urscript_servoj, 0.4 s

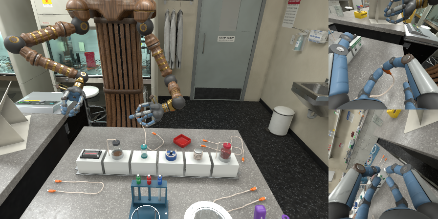R joints 43 83 -137 132 -9 -89 -45, 634 -180 240, 89 -5 -46, -44 26 -86, 30, tips 0 -25 179, 25 0 179, 0 25 179, -24 0 179. L joints 82 26 -77 91 94 -90 61, 593 221 178, 10 -93 -36, -56 -35 75, 6, tips 0 13 162, 116 0 177, 0 -13 162, -116 0 177. Torso joints 490. Base. Camera 1661 394 812, -88 0 -47, -1 100 2
servoj([0.7472, 1.4571, -2.3849, 2.3020, -0.1554, -1.5616, -0.7935]) # right
rq_move(216) # right
set_thumb([0.000, -0.025, 0.179]) # right
set_index([0.025, 0.000, 0.179]) # right
set_middle([0.000, 0.025, 0.179]) # right
set_ring([-0.024, 0.000, 0.179]) # right
servoj([1.4322, 0.4610, -1.3432, 1.5916, 1.6485, -1.5680, 1.0592]) # left
rq_move(247) # left
set_thumb([0.000, 0.013, 0.162]) # left
set_index([0.116, 0.000, 0.177]) # left
set_middle([0.000, -0.013, 0.162]) # left
set_ring([-0.116, 0.000, 0.177]) # left
set_torso([0.490])
set_base([0.000, 0.000, 0.0000])

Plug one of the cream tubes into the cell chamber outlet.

servoj([0.6802, 1.3980, -2.3640, 2.3063, -0.2429, -1.5129, -0.7655]) # right
rq_move(215) # right
set_thumb([0.000, -0.024, 0.178]) # right
servoj([1.3916, 0.4368, -1.2950, 1.5192, 1.7647, -1.5741, 1.2562]) # left
rq_move(255) # left
set_thumb([0.000, 0.005, 0.156]) # left
set_middle([0.000, -0.001, 0.153]) # left
set_ring([-0.115, 0.000, 0.177]) # left
set_base([0.000, 0.000, -0.0003])
